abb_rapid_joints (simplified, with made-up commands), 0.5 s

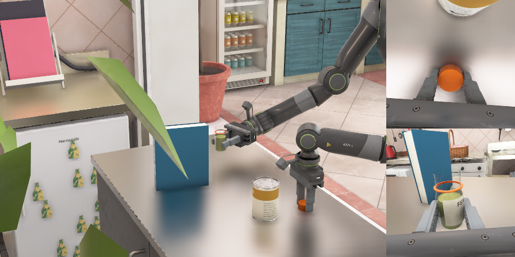R joints 32 -13 33 108 -36 54, 653 98 936, 65 76 -9, 76 -65 0, 38. L joints -3 29 101 29 -96 34, 375 395 876, 0 0 -100, 50 -87 0, 39. Torso joints 878. Camera 446 2073 1728, 14 -93 -35, -99 -15 -1
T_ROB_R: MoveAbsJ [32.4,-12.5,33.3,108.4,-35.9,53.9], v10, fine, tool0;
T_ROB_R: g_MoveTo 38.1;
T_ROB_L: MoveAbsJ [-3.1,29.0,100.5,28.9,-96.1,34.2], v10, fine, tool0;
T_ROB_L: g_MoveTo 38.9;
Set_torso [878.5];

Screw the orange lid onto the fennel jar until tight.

T_ROB_R: g_MoveTo 28.5;
T_ROB_L: MoveAbsJ [-3.2,29.0,101.0,28.7,-96.1,34.4], v10, fine, tool0;
T_ROB_L: g_MoveTo 28.3;
